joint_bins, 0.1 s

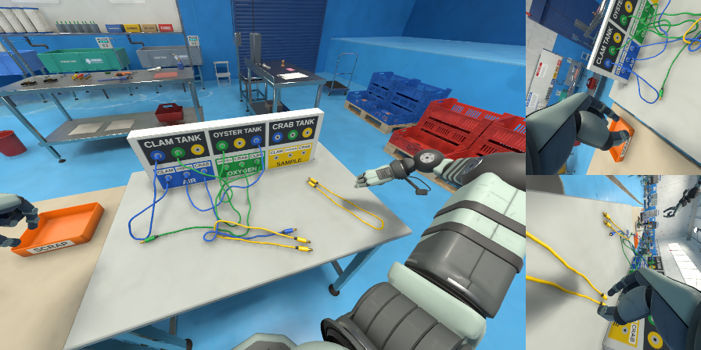R joints 158 59 -56 66 -73 -53 -99, 379 -574 905, 51 -9 -85, 21 98 3, 11, tips 12 23 105, 13 56 105, 5 36 63, -8 34 56. L joints 170 46 36 111 55 -22 -59, 476 276 1079, 9 19 -98, -91 42 0, 10, tips 12 -23 104, 13 -55 105, 5 -37 63, -8 -34 55. Torso joints 628. Base. Head -27 41. Camera 128 -39 1369, 67 -34 -66, -45 -89 0

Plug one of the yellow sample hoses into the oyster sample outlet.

126 133 140 121 130 118 128 34 128 128 128 128 128 128 128 128 128 128 128 128 128 128 128 128 128 128 128 33 128 128 128 128 128 128 128 128 128 128 128 128 128 128 128 128 128 128
